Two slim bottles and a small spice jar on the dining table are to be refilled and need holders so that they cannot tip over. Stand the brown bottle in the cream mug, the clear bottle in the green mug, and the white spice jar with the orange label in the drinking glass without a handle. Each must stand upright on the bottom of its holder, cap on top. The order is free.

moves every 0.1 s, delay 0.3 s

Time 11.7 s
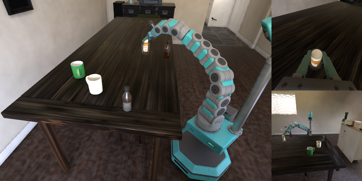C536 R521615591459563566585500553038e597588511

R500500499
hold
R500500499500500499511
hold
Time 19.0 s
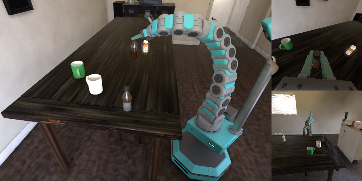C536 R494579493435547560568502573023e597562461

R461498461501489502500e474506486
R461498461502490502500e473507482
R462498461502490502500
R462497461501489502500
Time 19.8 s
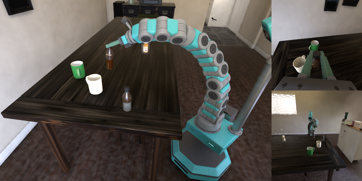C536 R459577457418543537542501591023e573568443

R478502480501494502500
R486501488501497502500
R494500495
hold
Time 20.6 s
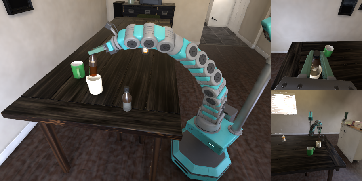C536 R445579443413541527530500595023e561574433

hold
R502499501
R503498502
hold
hold
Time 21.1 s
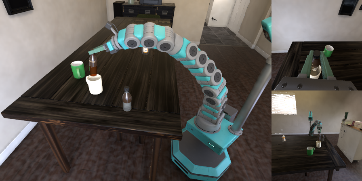C536 R445579443413541527529500596023e562574433

hold
R501499500
R501501500
R499509501499500499500
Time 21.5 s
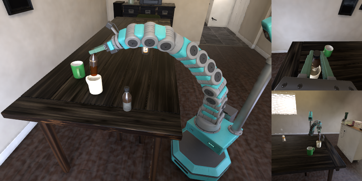C536 R445579443413541527529500596023e562574434

R496518502499500497500
R494528502499500495500
R493534502498500493500
R493536503497500493500
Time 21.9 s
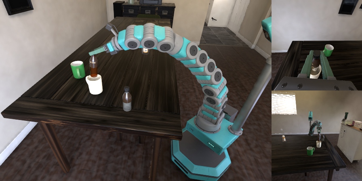C536 R444583443414543527530500596023e561575435

R494534502498500494500
R498527502499500496500
R501520500
R502511500
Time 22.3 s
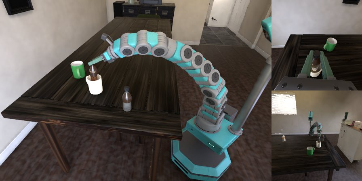C536 R441599444418552525530500595023e556579436

R501506500
hold
hold
R501499501500500500511
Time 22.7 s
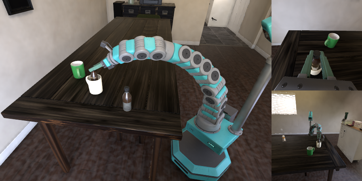C536 R441605444419553525530500595023e556580438

hold
hold
R500499500
hold
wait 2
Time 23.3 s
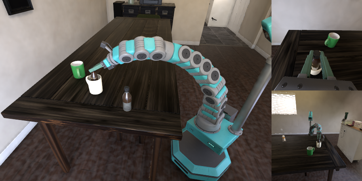C536 R441606445419553525530500595027e556580438

hold
R507492499
R514485496500500501522
R525477489501500502500
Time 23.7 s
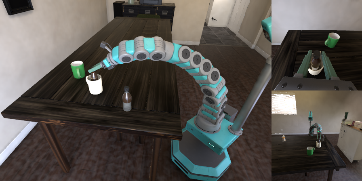C536 R440606444419553525530500595034e556580438

R534475483501500504500e531484504
R537483478501500506500e535486507
R536493474502500508500e535489502
R537498472502500508500e538490494
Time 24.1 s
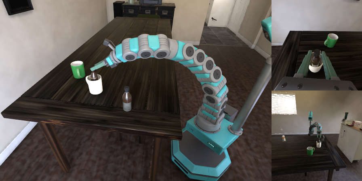C536 R448599441418551526530499595034e566574439

R540500469502499509500e541491487
R542501469503499509500
R542503469503499509500
R542503468502500510500
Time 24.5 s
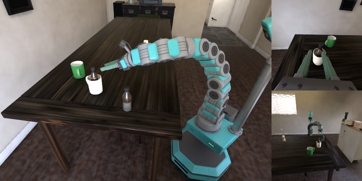C536 R464596429412538527530500595034e583569437

R542505468502500509500
R539505471502500508500e538508470
R535505475502500508500e533510474
R526504481501500506500
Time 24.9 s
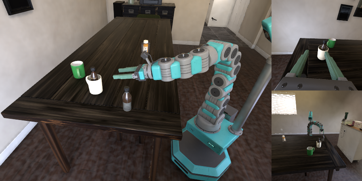C536 R483598415406521528529500596056e603570422

R517505487501500503500
R509503493500500502500
hold
hold
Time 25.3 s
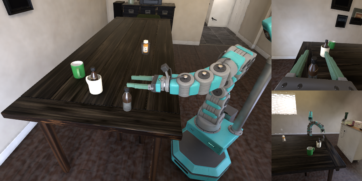C536 R496600405405510528528500596056e615574413

hold
hold
hold
hold
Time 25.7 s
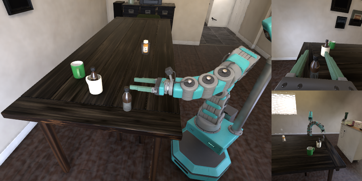C536 R498600404404508528528500596056e615575412

R499500500
hold
R500500501
hold
R499501502
R493506504
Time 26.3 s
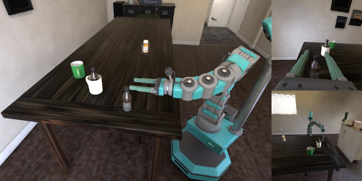C536 R498600403404508528528500596056e615575412

R487512505
R482516507
R481517507500500500482
R485513506
R491508504
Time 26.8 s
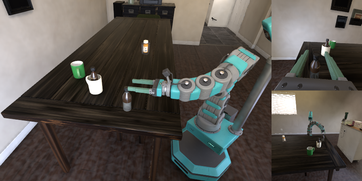C536 R494604404404509528528500596056e611577409

R496504503
hold
hold
R501499502500500500473
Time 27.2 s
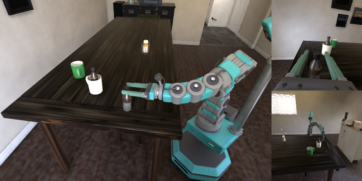C536 R488609406404508528528500596053e608580406

hold
R500500501
hold
hold
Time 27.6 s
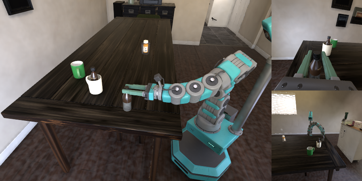C536 R488609406404508528528500596025e608580407

hold
R500492501
R500483501
R499470502
R497459504
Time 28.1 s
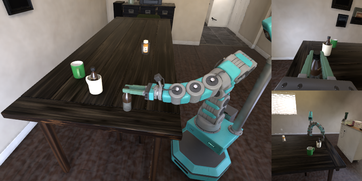C536 R488609406404508528528500596023e608579407

R488458514500500501500e490484523
R479462523e484488523
R472467529501499503500e481492521
R469471531
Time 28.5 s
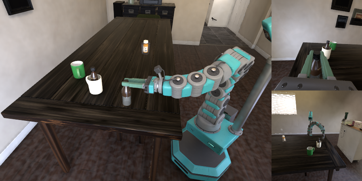C536 R487596407405510529529500596023e605572415

R468472533501499503500
R468472534
R468473533501499503500
R469472532
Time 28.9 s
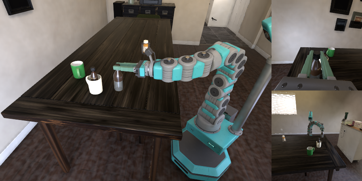C536 R474582420404508528528500596023e595569425

R469473533501500503500
R468474533501500503500
R466482534501499504500
R466488535
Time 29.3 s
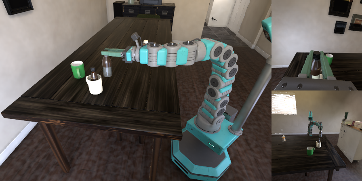C536 R460571434404506528528500596023e583568435

R465496536501499503500
R464505536501499503500
R465509535501499504500
R465515535501500503500
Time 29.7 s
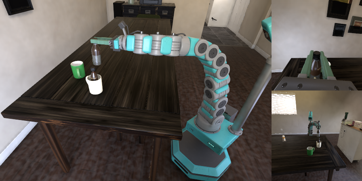C536 R444564449404503528528500596023e569571443

R465517533
R466516533501499503500
R466516533
R467517532501499502500
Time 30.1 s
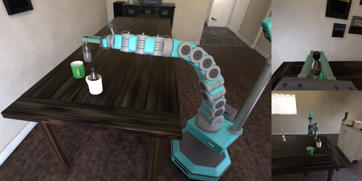C536 R428570465404500528528500596023e555580451

R469513529501500503500
R473511524
R481507517
R488506510500499502500
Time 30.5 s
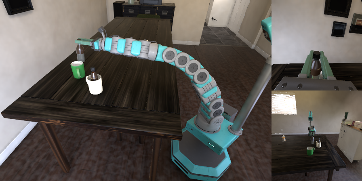C536 R414578480404497527527500596023e540590457

R495501504
R499498500
hold
hold
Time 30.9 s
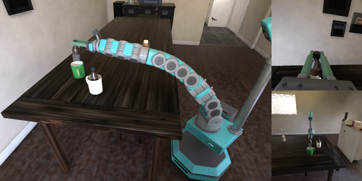C536 R406582487404495527527501596023e533596460

hold
hold
R502497499
R503496499
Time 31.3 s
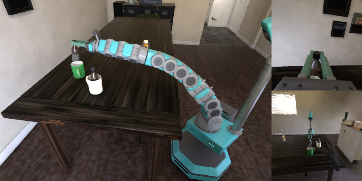C536 R406582487404495527527501596023e533596460

hold
R502498499
hold
hold
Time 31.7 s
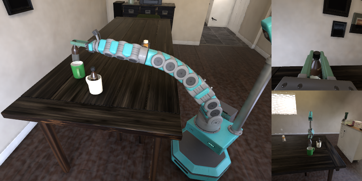C536 R406581487404495527527501596023e534595460

R500507500500500499500
R498517501500500497500
R495527502499500495500
R495533502498500493500
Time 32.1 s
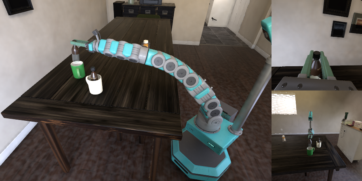C536 R406582487404495527527501596023e533596460

R494536501498500493500
R495535501498500494500
R497530501499500496500
R500522500
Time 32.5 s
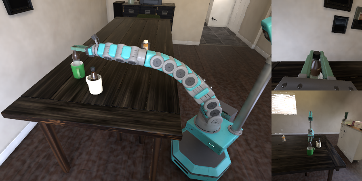C536 R403594488404503527527500596023e531599460

R502513499
R502506500
hold
hold
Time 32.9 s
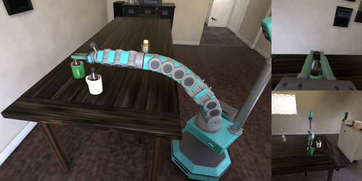C536 R402607488404508527527500596023e530602461

hold
R502499499500500500511
hold
hold
hold
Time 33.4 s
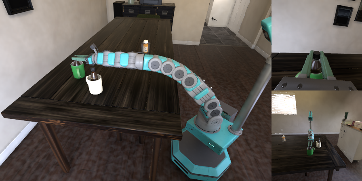C536 R402608488404508527527500596023e530602461

hold
hold
R503496499
R508492498
R516485496
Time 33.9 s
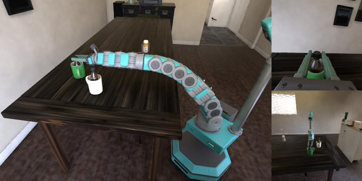C536 R402608488404509527527500596034e530602461

R524478494
R530472492500500500540
R532471491500500499540
R530472492500500499540
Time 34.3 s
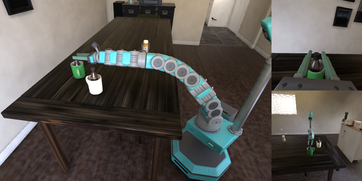C536 R408602486404508527527500596034e536596461

R526479494499500499540e523485503
R520484496499500500540
R514489496500500500538
R508493498
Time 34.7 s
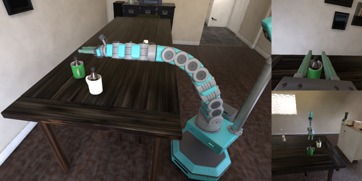C536 R420590483404508527527500596042e548587461

hold
hold
hold
hold
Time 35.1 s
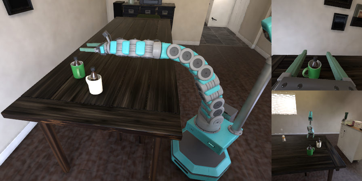C536 R423588482404509527527500596078e552584461

hold
hold
R501498500
hold
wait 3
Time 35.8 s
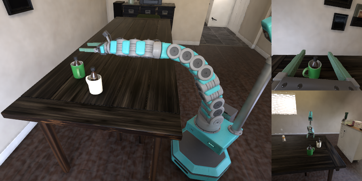C536 R423588482404509527527500596080e552584461

hold
hold
hold
hold
